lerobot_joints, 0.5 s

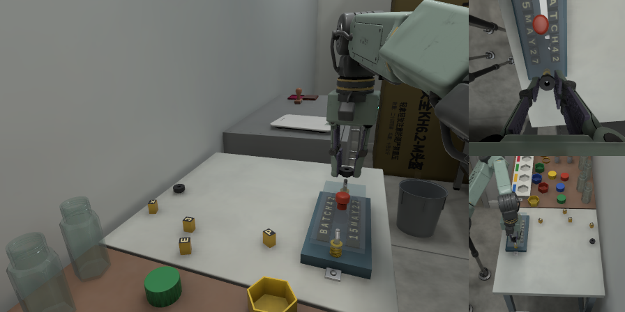R joints -85 112 59 134 53 95 -158, 503 38 93, 0 0 -100, 98 19 0, 26. Torso joints 476. Base. Camera 319 585 332, 62 -70 -36, -76 -65 -5
{"j1.pos": -84.8, "j2.pos": 112.4, "j3.pos": 58.8, "j4.pos": 133.9, "j5.pos": 52.6, "j6.pos": 94.9, "j7.pos": -158.1, "grip.pos": 22, "t1.pos": 475.5, "forward.pos": 0.0, "left.pos": 0.0, "turn_left.pos": 0.0}

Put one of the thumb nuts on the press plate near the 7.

{"j1.pos": -84.6, "j2.pos": 112.2, "j3.pos": 59.4, "j4.pos": 134.4, "j5.pos": 53.3, "j6.pos": 94.3, "j7.pos": -158.2, "grip.pos": 19, "t1.pos": 475.5, "forward.pos": 0.0, "left.pos": 0.0, "turn_left.pos": 0.0}
